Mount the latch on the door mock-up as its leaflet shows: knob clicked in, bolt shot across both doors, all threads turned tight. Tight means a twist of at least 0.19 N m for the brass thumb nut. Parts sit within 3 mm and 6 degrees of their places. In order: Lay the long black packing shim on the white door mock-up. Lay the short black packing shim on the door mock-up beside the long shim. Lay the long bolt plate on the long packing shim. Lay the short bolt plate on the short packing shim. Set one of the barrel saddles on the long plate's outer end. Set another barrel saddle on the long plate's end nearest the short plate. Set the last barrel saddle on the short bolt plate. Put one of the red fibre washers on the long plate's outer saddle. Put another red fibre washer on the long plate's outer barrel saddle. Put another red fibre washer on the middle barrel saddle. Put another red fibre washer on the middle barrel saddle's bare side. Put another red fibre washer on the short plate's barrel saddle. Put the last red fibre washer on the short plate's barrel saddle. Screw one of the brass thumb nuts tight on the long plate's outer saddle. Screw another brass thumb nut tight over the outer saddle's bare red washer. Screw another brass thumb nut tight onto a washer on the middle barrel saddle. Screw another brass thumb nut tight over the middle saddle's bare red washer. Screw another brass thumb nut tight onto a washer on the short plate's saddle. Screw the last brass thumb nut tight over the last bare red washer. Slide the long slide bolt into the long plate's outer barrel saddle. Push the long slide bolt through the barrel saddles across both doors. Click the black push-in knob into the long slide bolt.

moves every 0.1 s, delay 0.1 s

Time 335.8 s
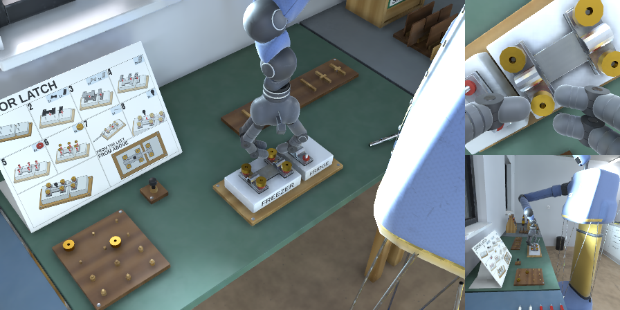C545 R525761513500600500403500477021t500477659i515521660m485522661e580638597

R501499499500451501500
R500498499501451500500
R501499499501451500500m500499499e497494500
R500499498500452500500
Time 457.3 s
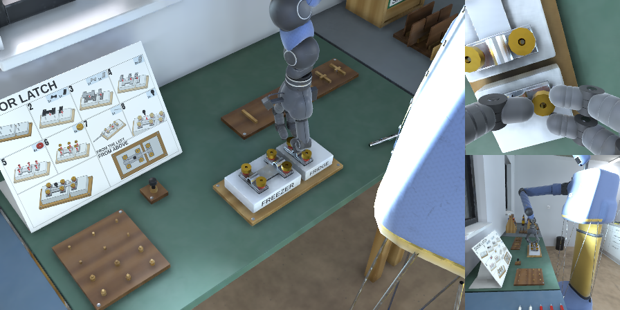C545 R538761523500600500483500599012t500481658i515516659m485515660e587620602

R500499499500548500500t500514492i500488494m500487493e508506501
R500499499500549500500t500516490i500486492m500485491
R500499499500549500500
R500499499500549500500e508506501
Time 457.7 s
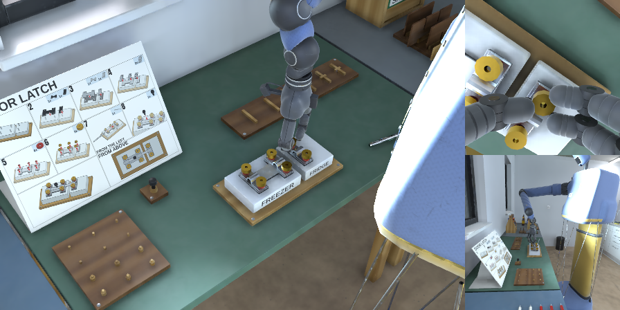C545 R538761523499600500551501586012t500481658i515516659m485515660e589623603

R500499499500549499500
R500499498500549499500
R501499498500548500500e510506502
R501499498500548500500
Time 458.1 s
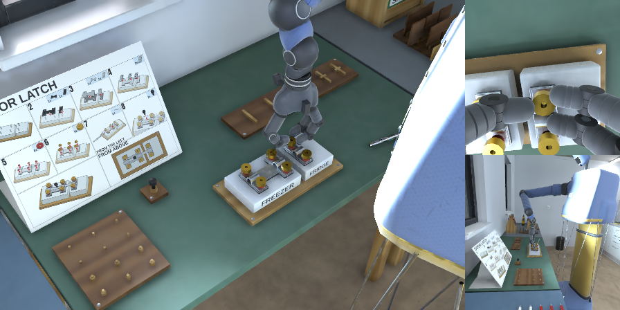C545 R538761523500600500595501532012t500481658i515516659m485515660e591625603

R501499498500549500500
R501499498500549499500e506505501
R501499498500548499500
R501499498500548500500
